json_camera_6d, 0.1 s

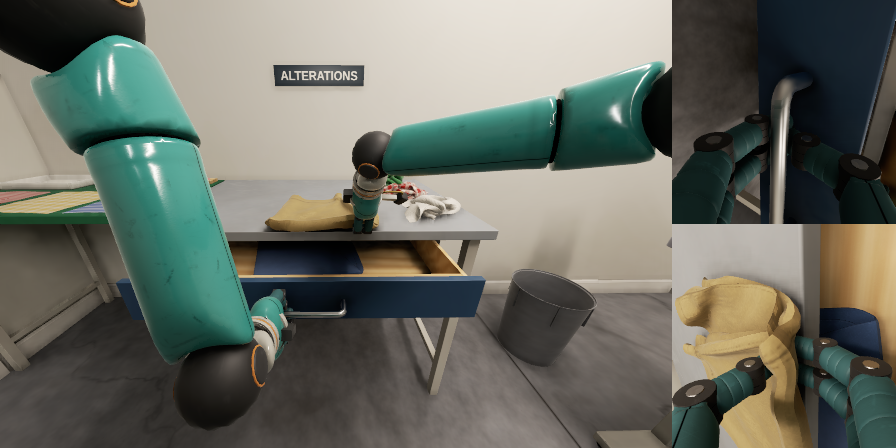R 61 -7 562, 0 43 90, -1 90 -43, 4, tips 0 -11 144, 12 10 145, -12 11 145. L -102 169 432, -1 14 99, 0 -99 14, 0, tips 0 2 143, 12 -1 145, -12 -2 145. Base. Head 0 23. Camera 1001, 0 -92 -39
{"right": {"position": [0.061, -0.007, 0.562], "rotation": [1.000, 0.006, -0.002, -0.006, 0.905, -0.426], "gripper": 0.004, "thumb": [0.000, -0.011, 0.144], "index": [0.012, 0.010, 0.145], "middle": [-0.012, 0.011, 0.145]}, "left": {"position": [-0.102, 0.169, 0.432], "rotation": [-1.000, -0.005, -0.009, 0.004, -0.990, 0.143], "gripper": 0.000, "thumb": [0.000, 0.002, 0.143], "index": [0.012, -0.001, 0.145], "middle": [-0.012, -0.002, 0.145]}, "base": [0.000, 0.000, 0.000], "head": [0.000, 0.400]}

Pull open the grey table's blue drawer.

{"right": {"position": [0.061, -0.009, 0.565], "rotation": [1.000, 0.007, -0.002, -0.007, 0.906, -0.424], "gripper": 0.000, "thumb": [0.000, 0.011, 0.132], "index": [0.012, -0.007, 0.137], "middle": [-0.012, -0.005, 0.138]}, "left": {"position": [-0.101, 0.172, 0.425], "rotation": [-1.000, -0.006, -0.006, 0.005, -0.988, 0.152], "gripper": 0.000, "thumb": [0.000, -0.018, 0.129], "index": [0.012, 0.016, 0.135], "middle": [-0.012, 0.014, 0.136]}, "base": [-0.004, 0.000, 0.000], "head": [-0.002, 0.400]}
